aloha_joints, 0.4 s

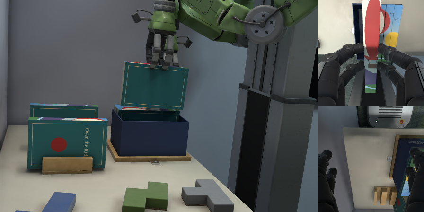R joints -4 -68 48 131 121 146 33, 200 -190 205, 0 0 -100, -4 100 0, 126, tips 18 -74 147, 18 74 147, -18 74 147, -18 -74 147. L joints -42 -57 92 85 106 161 -121, 289 17 268, 5 0 -100, -1 -100 0, 17, tips 19 16 146, 18 -17 146, -18 -17 146, -18 17 146. Torso joints 825. Camera 617 1116 372, -29 -94 -19, -96 28 9
[-0.740, -0.994, 1.598, 1.480, 1.854, 2.817, -2.112, 0.14, 0.019, 0.016, 0.146, 0.018, -0.017, 0.146, -0.018, -0.017, 0.146, -0.018, 0.017, 0.146, -0.063, -1.180, 0.844, 2.287, 2.119, 2.550, 0.576, 1.00, 0.018, -0.074, 0.147, 0.018, 0.074, 0.147, -0.018, 0.074, 0.147, -0.018, -0.074, 0.147, 0.825]

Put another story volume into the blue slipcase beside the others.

[-0.739, -0.964, 1.545, 1.498, 1.871, 2.798, -2.096, 0.02, 0.018, -0.011, 0.131, 0.018, 0.021, 0.124, -0.018, 0.021, 0.123, -0.018, -0.020, 0.124, -0.064, -1.180, 0.844, 2.287, 2.119, 2.550, 0.576, 1.00, 0.018, -0.074, 0.147, 0.018, 0.074, 0.147, -0.018, 0.074, 0.147, -0.018, -0.074, 0.147, 0.825]
